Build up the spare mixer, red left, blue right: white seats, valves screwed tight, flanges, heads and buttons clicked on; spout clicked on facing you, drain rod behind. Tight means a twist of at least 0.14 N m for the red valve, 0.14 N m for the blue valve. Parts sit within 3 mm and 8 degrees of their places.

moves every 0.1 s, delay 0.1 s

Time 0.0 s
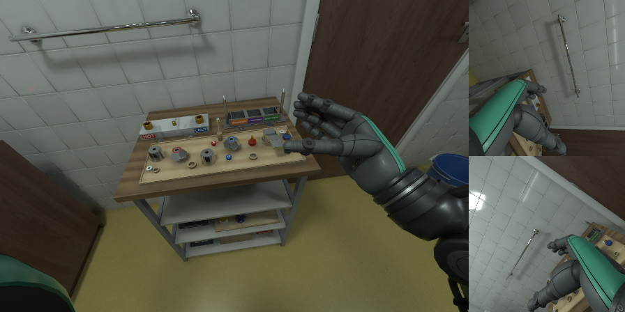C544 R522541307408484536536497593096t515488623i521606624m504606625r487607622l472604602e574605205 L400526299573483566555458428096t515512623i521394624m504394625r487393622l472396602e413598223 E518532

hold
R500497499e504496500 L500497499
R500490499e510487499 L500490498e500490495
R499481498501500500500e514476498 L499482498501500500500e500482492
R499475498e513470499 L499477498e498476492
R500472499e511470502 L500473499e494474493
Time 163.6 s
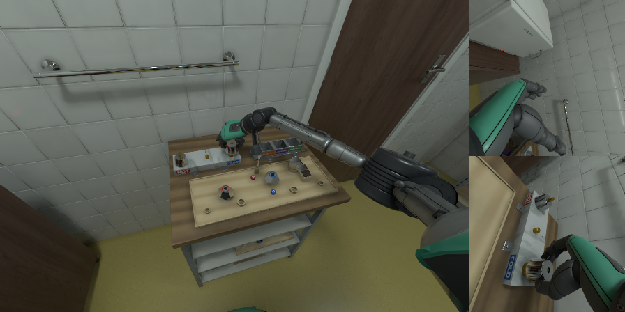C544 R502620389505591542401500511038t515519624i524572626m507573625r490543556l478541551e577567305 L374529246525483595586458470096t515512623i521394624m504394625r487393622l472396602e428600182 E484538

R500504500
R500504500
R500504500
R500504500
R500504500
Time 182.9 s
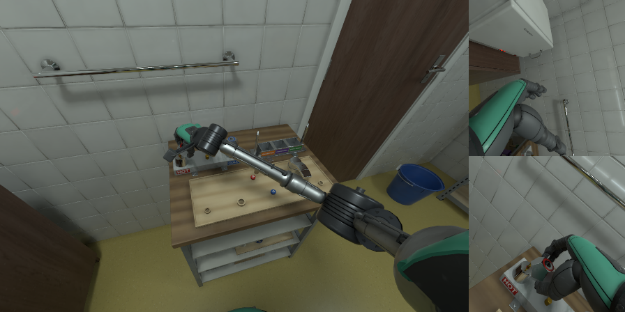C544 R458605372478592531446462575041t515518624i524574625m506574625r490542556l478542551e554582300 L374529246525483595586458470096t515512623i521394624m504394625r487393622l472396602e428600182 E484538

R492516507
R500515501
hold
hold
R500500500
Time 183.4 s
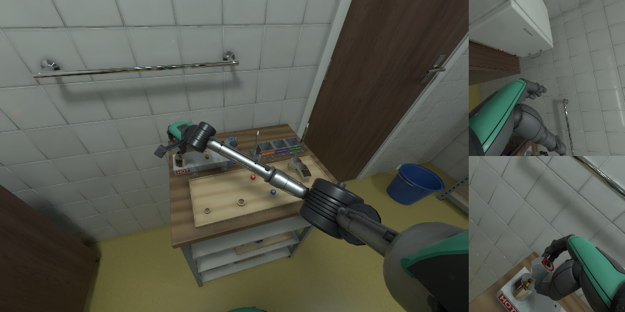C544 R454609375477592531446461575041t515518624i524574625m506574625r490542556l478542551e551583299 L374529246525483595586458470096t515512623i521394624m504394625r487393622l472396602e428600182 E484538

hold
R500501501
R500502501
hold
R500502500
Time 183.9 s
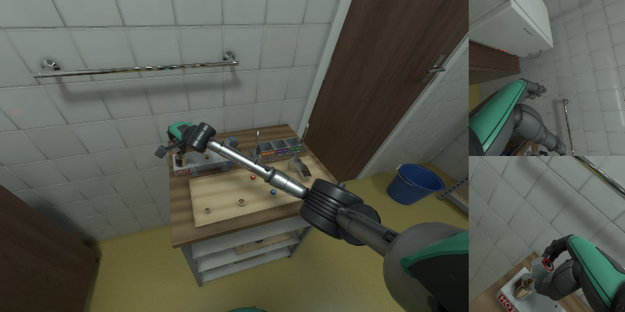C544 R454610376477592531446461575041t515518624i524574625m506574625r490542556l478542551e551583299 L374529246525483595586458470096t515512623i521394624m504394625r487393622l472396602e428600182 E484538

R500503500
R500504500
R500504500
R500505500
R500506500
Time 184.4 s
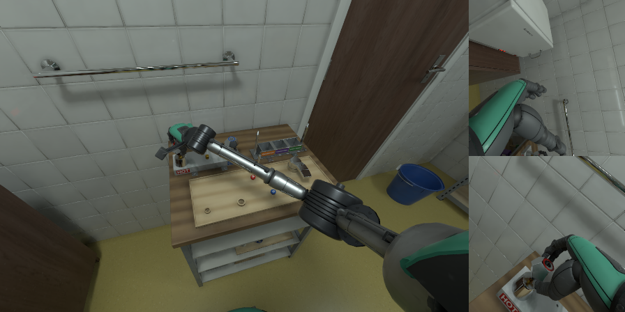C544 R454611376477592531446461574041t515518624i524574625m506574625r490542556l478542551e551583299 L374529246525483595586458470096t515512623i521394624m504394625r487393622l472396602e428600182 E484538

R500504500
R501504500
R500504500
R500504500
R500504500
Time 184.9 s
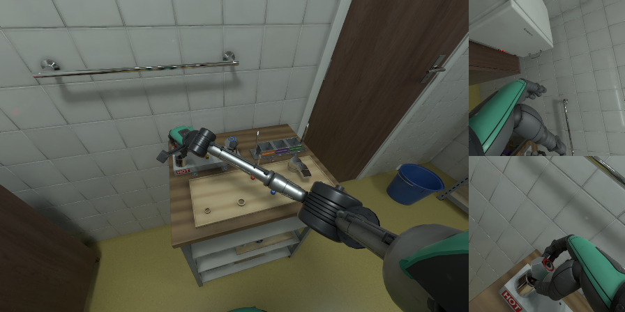C544 R454614375477592531446461575041t515518624i524574625m506574625r490542556l478542551e551584298 L374529246525483595586458470096t515512623i521394624m504394625r487393622l472396602e428600182 E484538

hold
hold
R500505501t503534490i498482496m499484495r500501500
R500509501t505547480i497475492m499477491
R501513500t505548479i497475492
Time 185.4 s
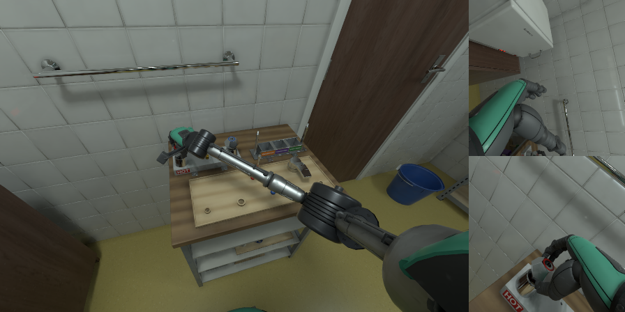C544 R454615376476592532446460574040t515519624i523574625m506574625r490543556l478542551e550584298 L374529246525483595586459470096t515512623i521394624m504394625r487393622l472396602e428600182 E484538

R501517501t506548479i498473492m499475491
R501520501
R500521502t506547479i498473492
R500523502
R500524502
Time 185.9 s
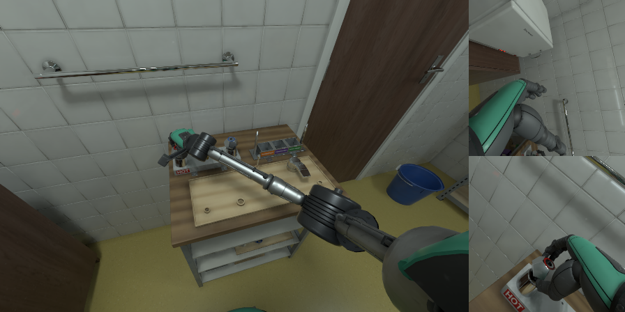C543 R453616376475591533446458573039t515521624i523575625m506575625r490543556l478542551e550585298 L374529246525482595586459470096t515512623i521394624m504394625r487393622l472396602e427600183 E484538

hold
R500525502
hold
R500526503
hold
hold
R500527503
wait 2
R500516502t502525493i499485497m500486496
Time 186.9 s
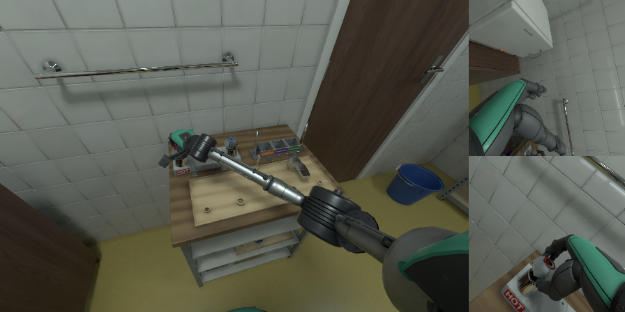C543 R453616377474590534447457573039t515521624i523575625m506575625r490543556l478542551e550586298 L374529246525482595586459470096t515512623i521394624m504394625r487393622l472396602e427600183 E484538

R500506502t500499500i500499500m500499500
R500505503i500501500m500500501
R500504501t500499500m500501500
R502495497i500502500m500502500
R505485494t500499500i500502500m500502500
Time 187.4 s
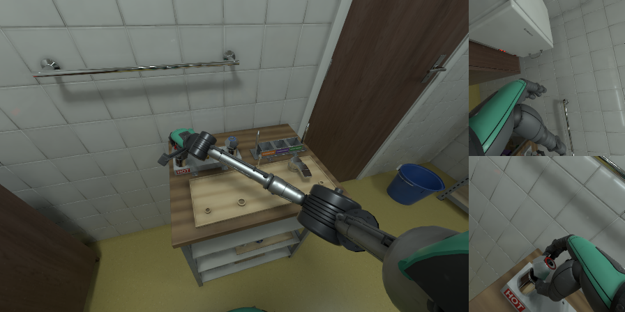C544 R454616375477592532446461574045t514518624i523578625m506578626r490543556l478542551e551585297 L374529246525483595586458470096t515512623i521394624m504394625r487393622l472396602e428599182 E484538

R507480493t500491500i500507500m500507500r500499502l500500502
R506480492i500506500m500505500r500498506l500499503
R505482493t501495501i501502500m500502500r500499505l501498506
R504485494i501498500m500499500
R503489496t500501500r500500502l500500503
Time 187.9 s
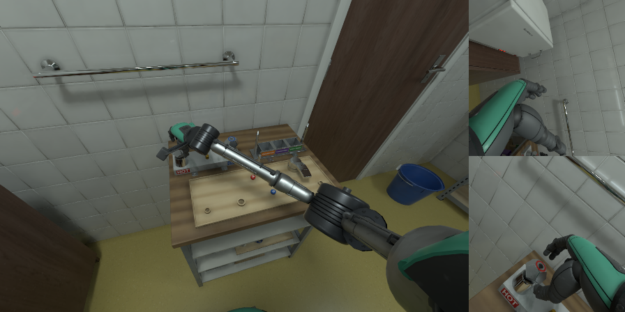C544 R457607372477592532446461575059t515510624i523584625m506583626r490541561l478540555e555585298 L374529246525483595586458470096t515512623i521394624m504394625r487393622l472396602e428600182 E484538

R502493498t500501500r500500502l500500502
R501496499t500501500r500500502l500500502
Rr500500502
hold
Rr500499501l500499501
Rr500499501
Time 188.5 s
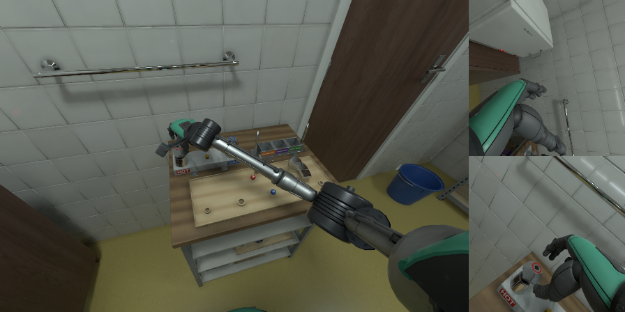C544 R458603371477592531446461575056t515511625i524582625m506582626r490540565l478539560e556584298 L374529246525483595586458470096t515512623i521394624m504394625r487393622l472396602e428600182 E484538

Rt500498501i499504501m500495498
Rt500490501i497511501m499481489
Rt500483500i494518500m499468472
Rt500481498i494518498m500469461
Rt500486497i494511497m501482463
Rt500493498i498505498m501494482
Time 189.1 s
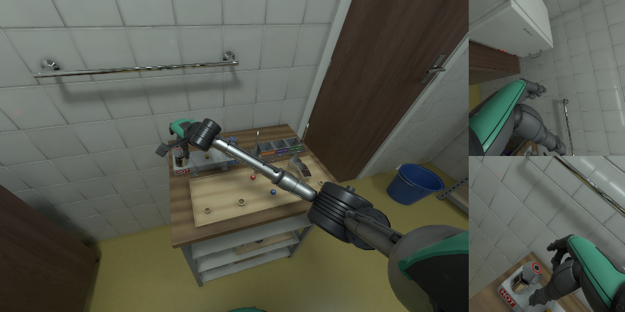C544 R458603371477592531446461575069t515490624i517604624m505544584r490540566l478539560e556584298 L374529246525483595586458470096t515512623i521394624m504394625r487393622l472396602e428600182 E484538

Ri498502499m501499491
Rm500500496
hold
hold
hold
R513502496498501499500t500506502i500493502
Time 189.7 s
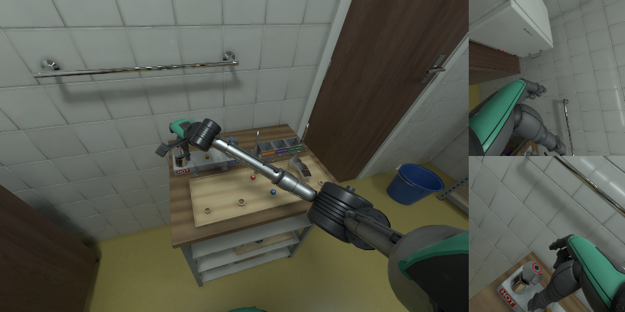C544 R458603371477592531446461575072t515488623i515606624m506543574r490540566l478539560e556584298 L374529246525483595586458470096t515512623i521394624m504394625r487393622l472396602e428600182 E484538

R527505492497501498500t500512502i500487502
R536508489496501497500t500515501i500484501e532501495
R539509488495501497500t500511500i500488500e534499494
R540509488495502497500t500508499i500489500e534499492
R540509488495502497500t500510500i500488500
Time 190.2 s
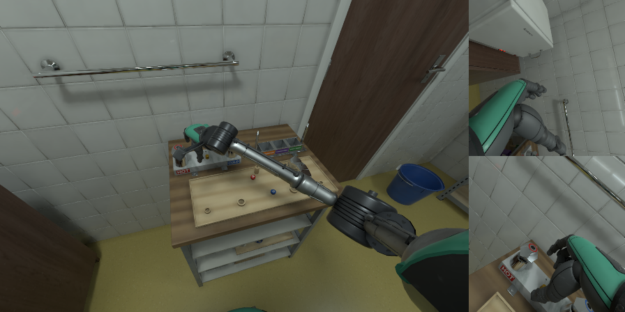C544 R474607366481595526446468578046t515504625i515587625m506543574r490540566l478539560e572585295 L374529246525483595586458470096t515512623i521394624m504394625r487393622l472396602e428600182 E484538

R540509487495502497500t500512500i500488500
R540509487494501496500t500511500i500488500
R540509488494501496500t500510500i500495500
R541509488495502497500t500509500i500495500
R540509488495502497500t500503499i500493499l501500499
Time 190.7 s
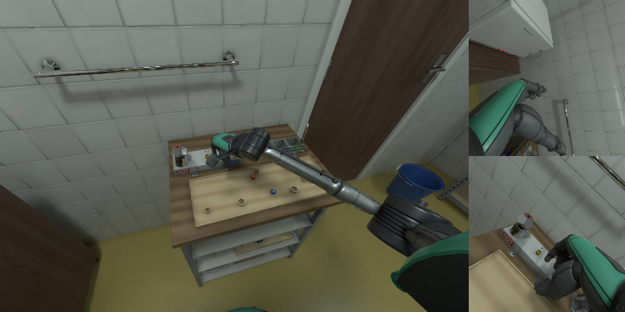C544 R494611359487597518447478582024t515518625i515572626m506543574r490540566l478539560e587583289 L374529246525483595586458470096t515512623i521394624m504394625r487393622l472396602e428600182 E484538

R540509488495501497500t502518495i503476493m500500498r500500498l501501498
R540508488495501496500t500502500i500499500m500501500r500500501l500501500
R540509488494502496500t501511498i501492498m500500499r500500499l500500499
R540509488494502497500t499494502i498512503m500500501r500500501l500500501
R540508488495502497500m500500501e529471486
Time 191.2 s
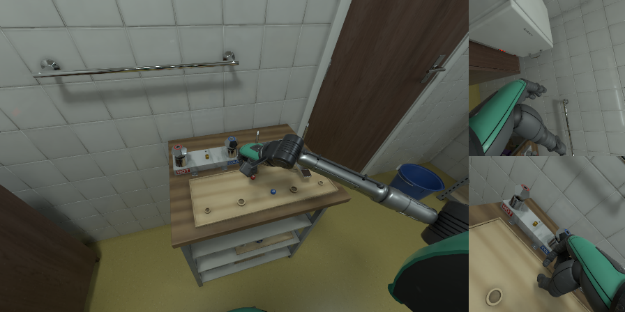C544 R518617351494599509449489585004t516532623i516559623m506544573r490540565l479539559e607572279 L374529246525483595586458470096t515512623i521394624m504394625r487393622l472396602e428600182 E484538

R539508488495501497500
R538508489495501497500
R531507490496501497500
R523506493497501498500t500499500
R513503496498501499500
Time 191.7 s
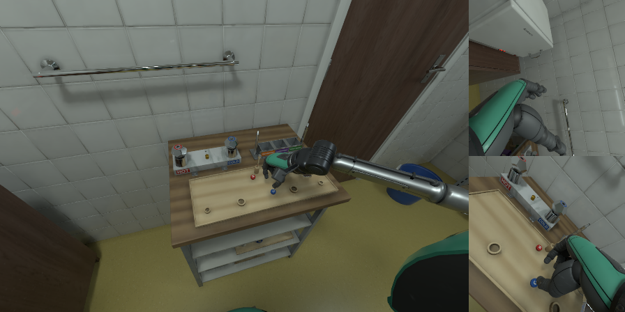C544 R537621345499600501451499587016t515525624i515568625m506544574r490540566l479539560e618557273 L374529246525483595586458470096t515512623i521394624m504394625r487393622l472396602e428600182 E484538

hold
R500500500
hold
R500501500
R500506501
R500513501
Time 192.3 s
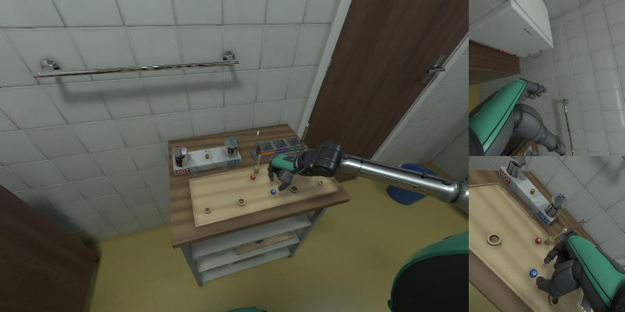C544 R540621344500600500451500587016t515525624i515568625m506544574r490540566l479539560e618556273 L374529246525483595586458470096t515512623i521394624m504394625r487393622l472396602e428599182 E484538

R500518500
R499519500
R499516501
R500512500
R500508500
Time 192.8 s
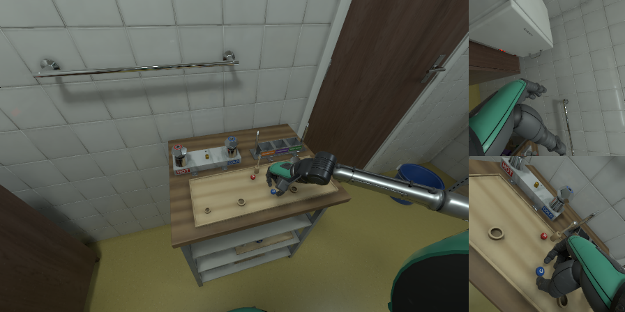C544 R539630344500600500451500587016t515525624i515569625m506544574r490540566l479539560e616561272 L374529246525483595586458470096t515512623i521394624m504394625r487393622l472396602e428599182 E484538

R500506500
hold
hold
hold
Rt500505500i500495500
hold
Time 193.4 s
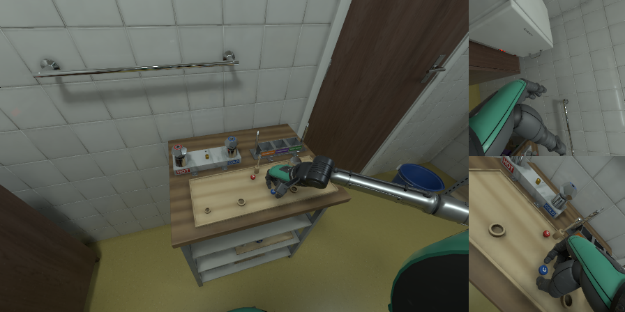C544 R540633344500600500451500587016t515525624i515568625m506544574r490540566l479539560e616562272 L374529246525483595586458470096t515512623i521394624m504394625r487393622l472396602e428599182 E484538

Ri500495500
Rt500504500i500495500
Ri500495500
Rt500504500i501494500
Rt500502499i500496499
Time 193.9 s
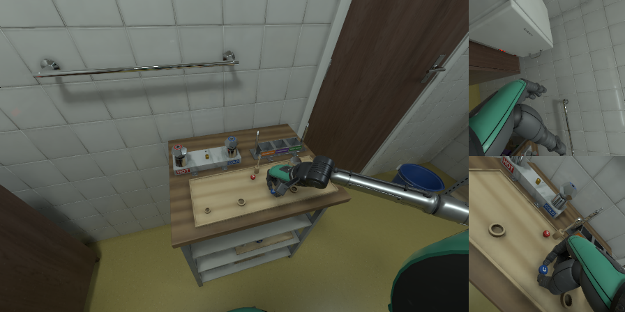C544 R540632344500600500451500587007t515530625i515562626m506544574r490540566l479539560e616562272 L374529246525483595586458470096t515512623i521394624m504394625r487393622l472396602e428599182 E484538

Rt501507498i501493497m500500498r500500498l500500498
Rt501512497i502489496m500500497r500500497
Rt501512497m500500497l501500497
Rt501512497m500500497r500500497
Rm500500497r500500497l501501498
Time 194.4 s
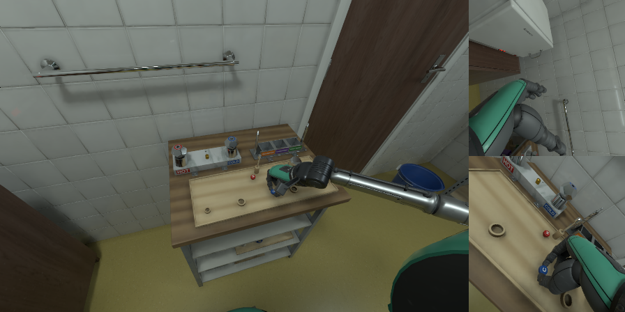C544 R540633344500600500451500587006t515531624i516560625m506544571r490540563l479539557e616562272 L374529246525483595586458470096t515512623i521394624m504394625r487393622l472396602e428599182 E484538

Rm500500497r500500497l500500498
hold
Rm500500497r500500497l500500498
R500492500
R500477499m500500497r500501498l500501498
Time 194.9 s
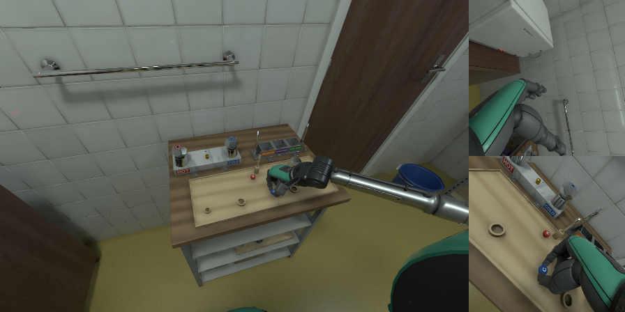C544 R540631344500600500451500587006t515532624i516560625m506544567r491540558l479540553e616562272 L374529246525483595586458470096t515512623i521394624m504394625r487393622l472396602e428599182 E484538

R498463502
R495454506m500500497r499501499l500501498
R487457515
R478469528
R470481537m500501499r500501499l500501499
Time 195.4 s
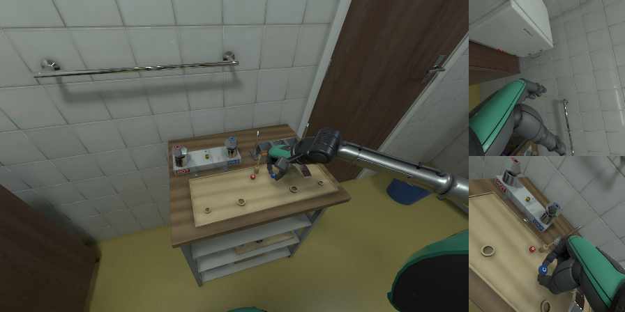C544 R534611351500600500451500587006t515532624i516560625m507544563r490541557l478541551e613562278 L374529246525483595586458470096t515512623i521394624m504394625r487393622l472396602e428600182 E484538

R466486540
R465488541
R466488540501500499500
R466488540
R467488541
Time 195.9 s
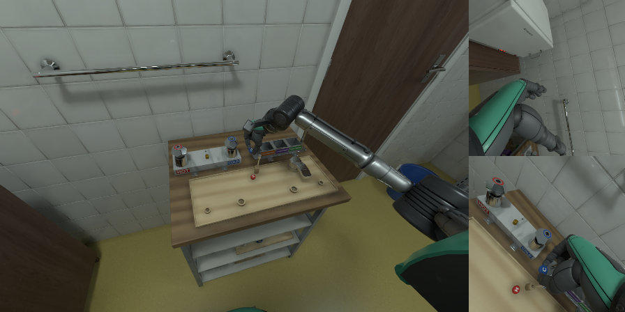C544 R518605371500600499451501587006t515532624i516560625m507545562r490542556l478542551e594572293 L374529246525483595586458470096t515512623i521394624m504394625r487393622l472396602e428599182 E484538

R468489540
R469491539
R476500529
R489514515
R499518505
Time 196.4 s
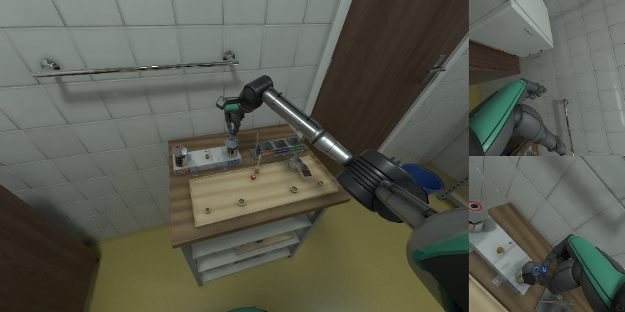C544 R502603389501600499451501587006t515532624i516560625m507545562r490542556l478542551e569569306 L374529246525483595586458470096t515512623i521394624m504394625r487393622l472396602e428599182 E484538

R502511501
hold
hold
hold
hold
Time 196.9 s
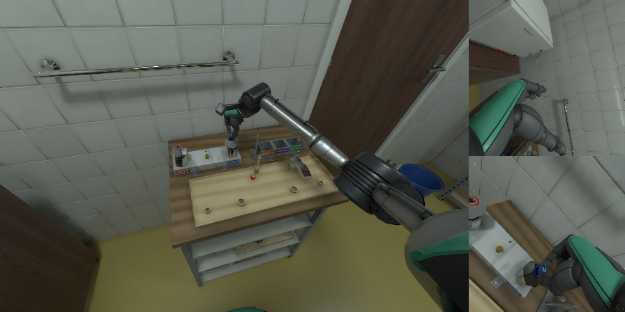C544 R502606390500600500451500587006t515532624i516560625m507545562r490542556l478542551e569571306 L374529246525483595586458470096t515512623i521394624m504394625r487393622l472396602e428599182 E484538

R501501500
R501503500
R500504500
R500504500e502498500
R500504500
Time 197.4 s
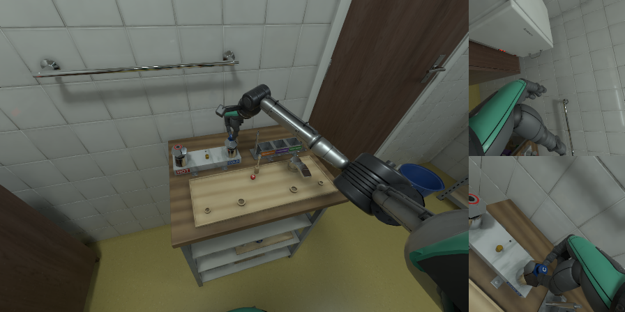C544 R502608390500600500451500587006t515532624i516560625m507545562r490542556l478542551e569571306 L374529246525483595586458470096t515512623i521394624m504394625r487393622l472396602e428600182 E484538

R501504500
R500505499
R500500500
hold
R500500500
